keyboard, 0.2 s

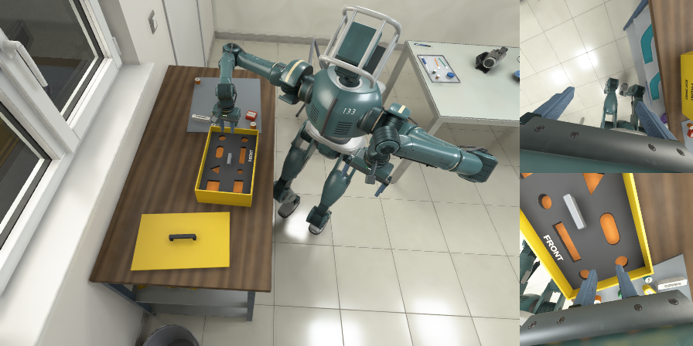R -104 952 900, 0 100 0, -98 0 21, 34. L 363 784 521, 0 100 0, -81 0 59, 110. Base. Camera 1107, 3 82 57, 100 -4 0

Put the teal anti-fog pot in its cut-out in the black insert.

B -28 -17 -5.4
